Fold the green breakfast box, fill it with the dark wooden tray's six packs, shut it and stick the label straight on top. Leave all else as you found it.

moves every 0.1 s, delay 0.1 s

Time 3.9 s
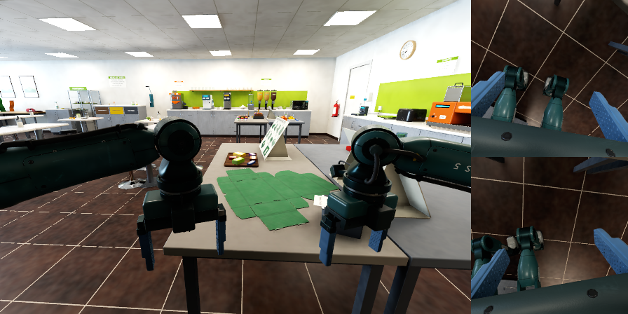C516 R557577326500600501596500528110e620535286 L481573320500600500596500529110e416530282 E484517

hold
R500499500 L500499500
R500495500e500495500 L500495500e500495500
R500490500e500489500 L500490500e500489500
R500485500e500485500 L500485500e500485500
R500482500e500482500 L500481500e500482500
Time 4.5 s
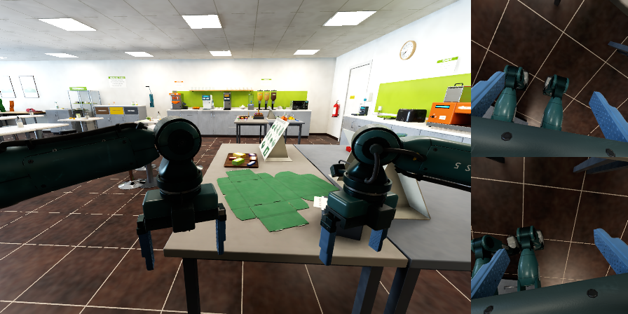C516 R557577326500600501596500528110e620534286 L481572320500600500596500529110e416529282 E484517

R500477500e500479500 L500477500e500479500
R500473500e499477500 L500474500e501476500
R500476500e500478500 L500476500e501478500
R500478500e500479500 L500478500e500479500
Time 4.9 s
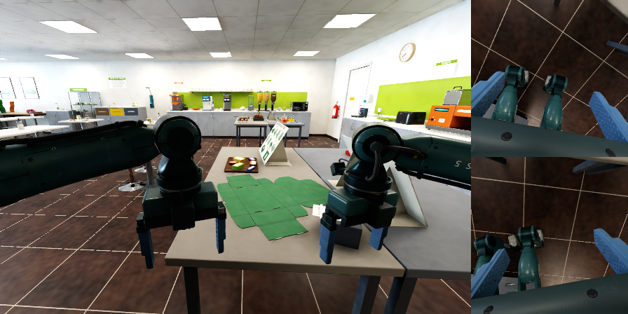C516 R557576326500600501596500528110e619533286 L481571320500600500596500529110e416528282 E484517

R500480500e500479500 L500480500e500479500
R500480500e500479500 L500479500e500479500
R500481500e500480500 L500481500e500480500
R500480500e500480500 L500480500e500480500
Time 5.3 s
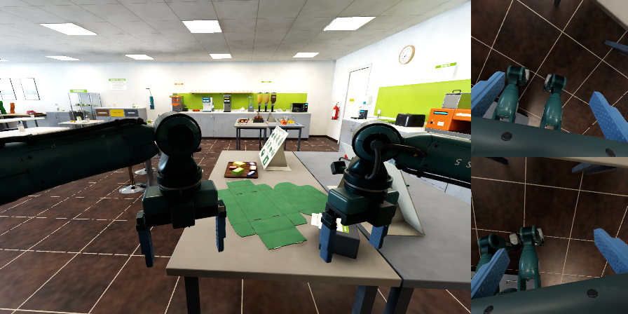C516 R557576326500600501596500528110e619533286 L481571320500600500596500529110e416528282 E484517

R500480500e500480500 L500480500e500480500
R500479500e500480500 L500479500e500480500
R500480500e500480500 L500481500e500480500
R500482500e500481500 L500482500e500481500
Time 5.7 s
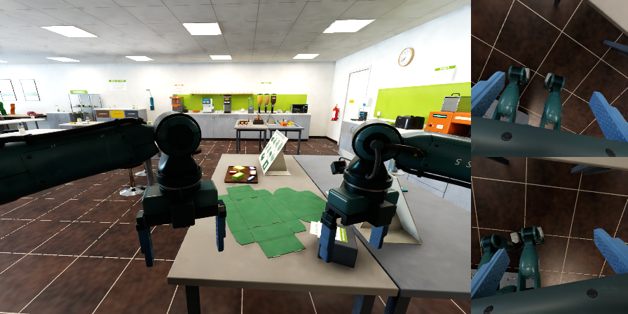C516 R557575326500600501596500528110e619533286 L481570320500600500596500529110e416528282 E484517

R500483500e500482500 L500482500e500482500
R500482500e500482500 L500482500e500482500
R500481500e500481500 L500481500e500481500
R500480500e500481500 L500481500e500481500
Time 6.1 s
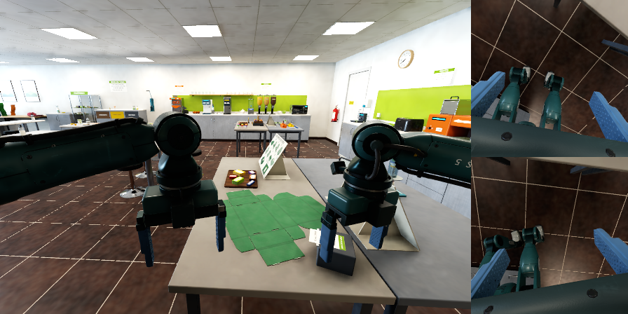C516 R557576326500600501596500528110e619533286 L481571320500600500596500529110e416528282 E484517

R500482500e500481500 L500482500e500482500
R500483500e500482500 L500482500e500482500
R500482500e500482500 L500482500e500482500
R500481500e500482500 L500482500e500481500
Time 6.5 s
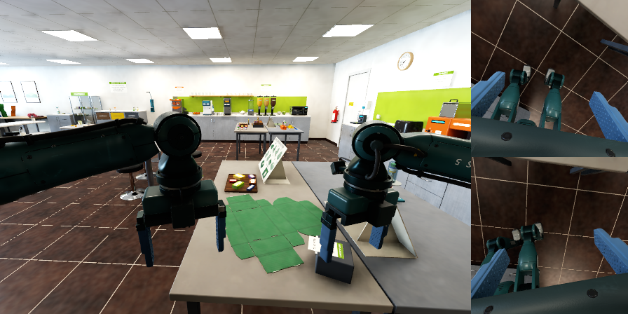C516 R557576326500600501596500528110e619533286 L481571320500600500596500529110e416528282 E484517

R500481500e500482500 L500482500e500481500
R500482500e500481500 L500482500e500482500
R500484500e500482500 L500483500e499483500
R500487500e501483500 L500487500e499484501
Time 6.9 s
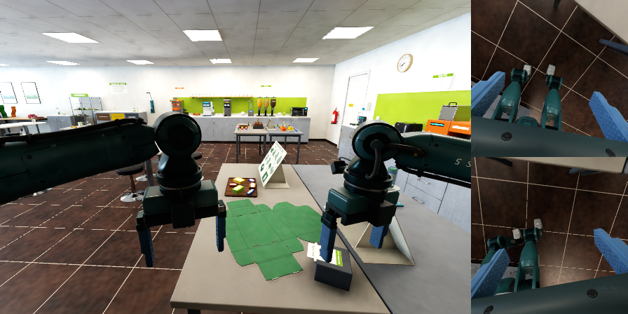C516 R557576326500600501596500528110e619533286 L481571320500600500596500529110e416528282 E484517

R500492500e501488500 L500492500e499489501
hold
hold
R500499500
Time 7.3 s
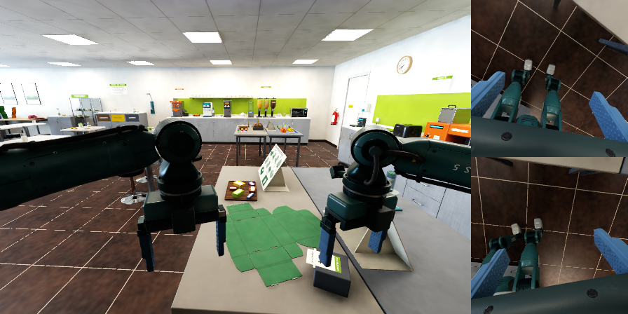C516 R557578326500600501596500528110e620535286 L481573320500600500596500529110e416531282 E484517

hold
hold
hold
R499500500
R496501500499502502500
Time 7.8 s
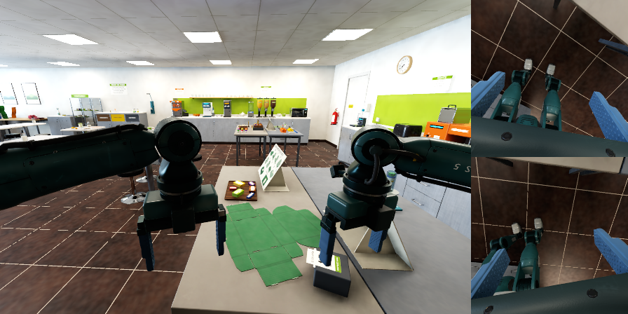C516 R557578326500600501596500528110e620535286 L481573320500600500596500529110e416531282 E484517

R491503501498504504500
R487505501497507505500
R483507501496509507500
R478507502495511509500
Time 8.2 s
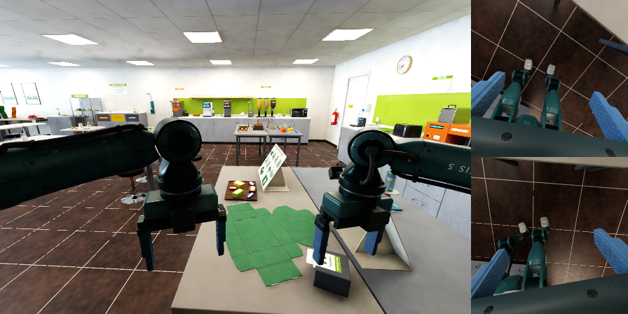C516 R552579326494600497598507520110e618534287 L481573320500600500596500529110e416531282 E484517

R474508502493514510500
R470509503491517511500
R465509504490519513500
R462509505488523514500
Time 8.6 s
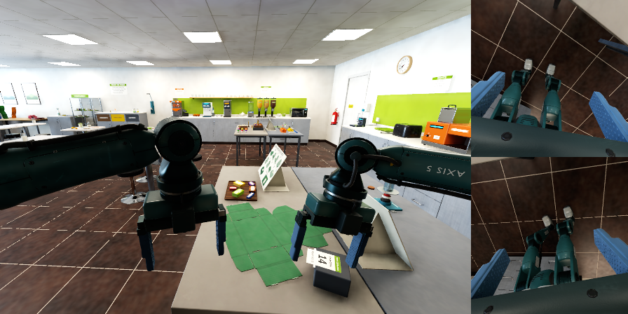C516 R540583327476597489597523496110e615534292 L481573320500600500596500529110e416531282 E484517

R460509506485526514500
R457508509482529515500
R454508512480532515500
R454509516477535515500
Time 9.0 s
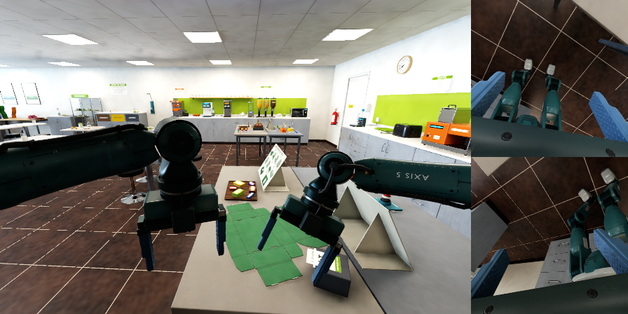C516 R522587330451585481580536451110e610536299 L481573320500600500596500529110e416531282 E484517

R454508520474537515500
R455506523470539516500
R455500525465541518500
R458490525462541519500e490511511
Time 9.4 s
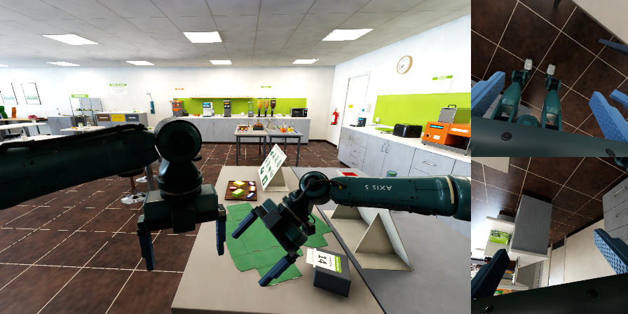C516 R502590339424563485531516406110e604541306 L481573320500600500596500529110e416531282 E484517

R465479522463536520500e493507507
R473471520465531520500e497508504
R480469519464529520500e499507502
R486471520462528520500e500506501
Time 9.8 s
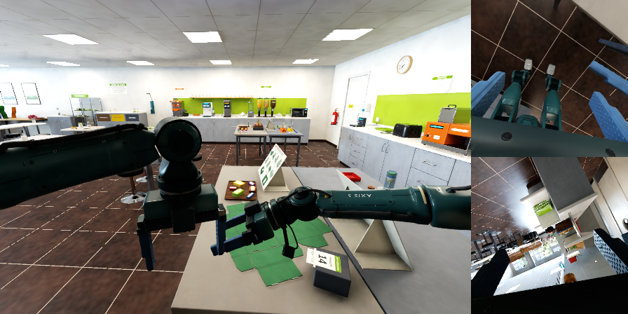C516 R487581348406534503483462409110e602543308 L481573320500600500596500529110e416530282 E484517

R491477522462526518500e500507501
R496484523460525516500e500507501
R500492522459524515500e500507501
R503500519458524514500e499505501
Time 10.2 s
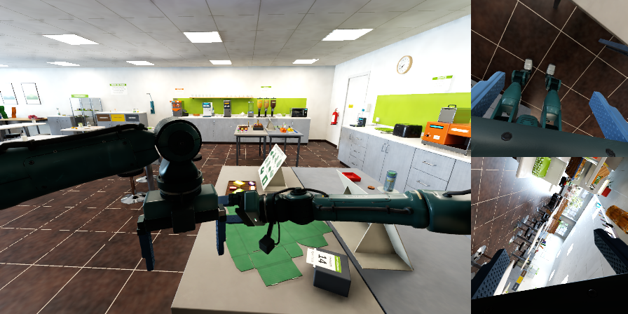C516 R484572358405519526472413459110e601546309 L481573320500600500596500529110e416530282 E484517

R505509516456523512500e500507501
R506517514452524511500e498506502
R508527512449527509500e497506503
R511537510447530506500e494506505
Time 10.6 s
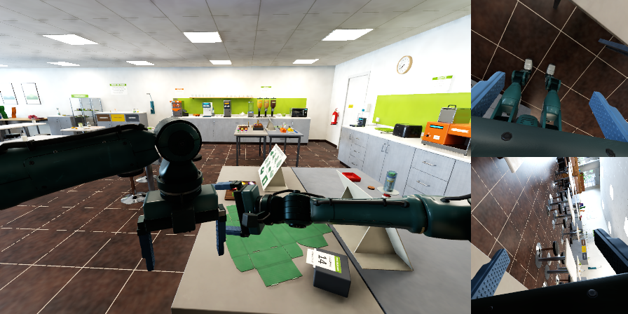C516 R486578364415528544485406532110e600548310 L481573320500600500596500529110e416530282 E484517

R513542506449531503500
R515542502455531500500
R517540497460531498500
R518536493464531497500
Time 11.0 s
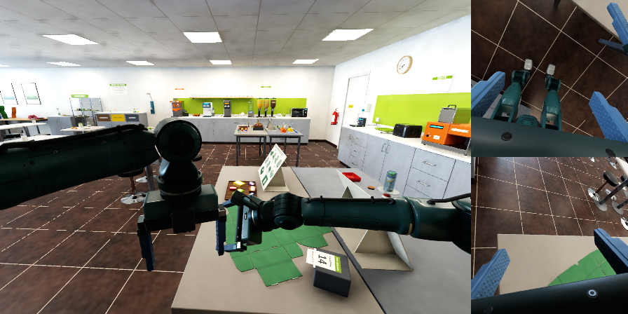C516 R492596366436561547518453586110e596551313 L481573320500600500596500529110e416531282 E484517

R518532488467530496500
R518529484470529495500e490505506
R518525482474528494500e489506506
R517521480476527493500e491505505
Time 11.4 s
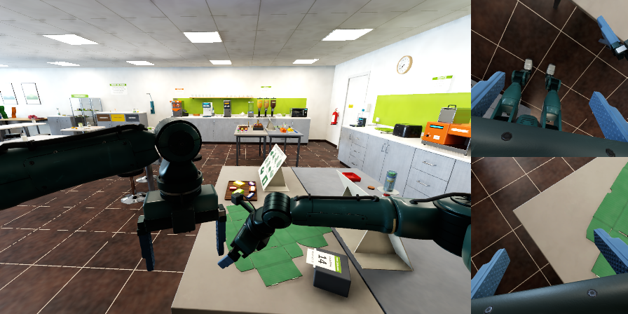C516 R501609360460585535557493582110e592553315 L481573320500600500596500529110e416531282 E484517

R516517479479525492500e491505505
R515513479482522492500e492504504
R514510480484520492500e492503504
R512507482486518492500e494503503
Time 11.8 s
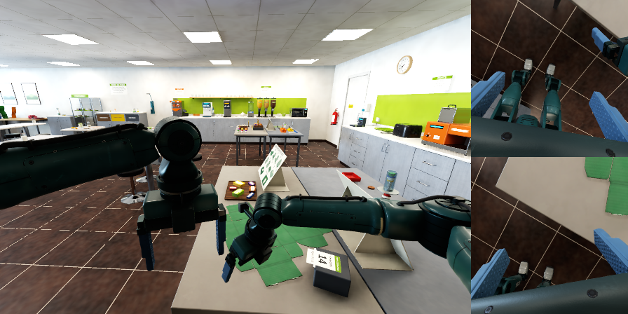C516 R508616351481597518582505556110e589555317 L481573320500600500596500529110e416531282 E484517

R511505483489515492500e493505503
R509504485491512493500
R508502488492510494500
R506501491494508495500
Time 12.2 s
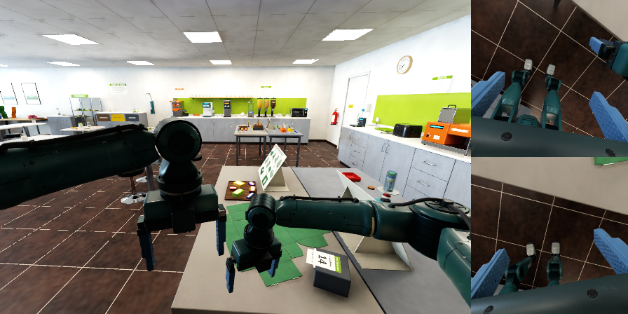C516 R512618344495600505593503536110e586556318 L481573320500600500596500529110e416531282 E484517

R504501493496506497500
R503501495498504498500
hold
hold
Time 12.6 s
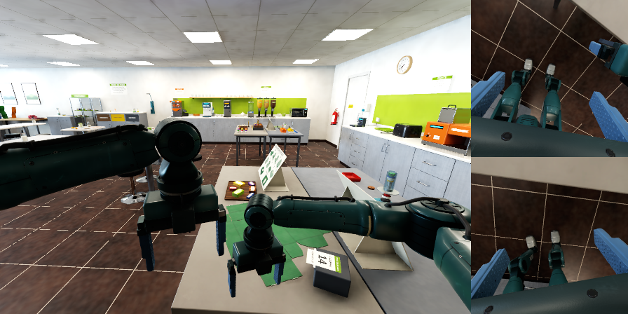C516 R514618342500600500596500528110e586556318 L481573320500600500596500529110e416531282 E484517

hold
E512512
E539539
E570570
E591592
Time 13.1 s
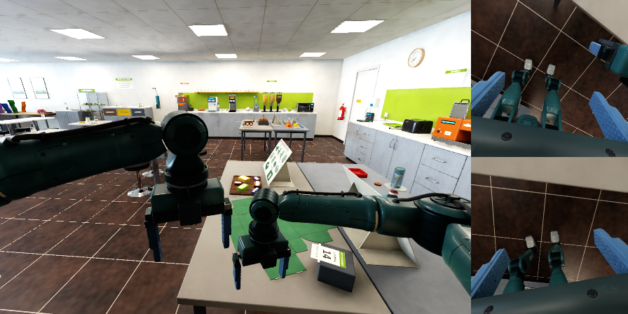C521 R525616340500600500598500520110e594554310 L489571321500600500598500521110e421528289 E489522

E593594
E574574
hold
hold
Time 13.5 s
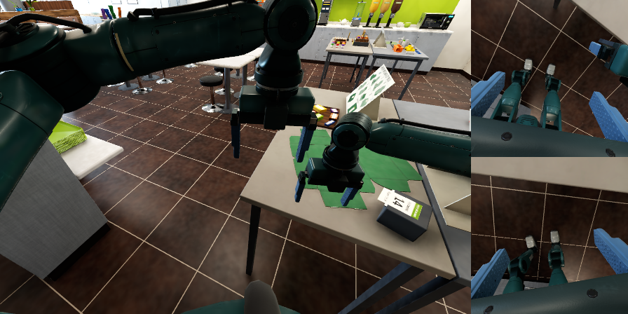C543 R564607325500600500599500483110e618545272 L524562320500600500599500484110e450519315 E510543

hold
hold
hold
hold
hold
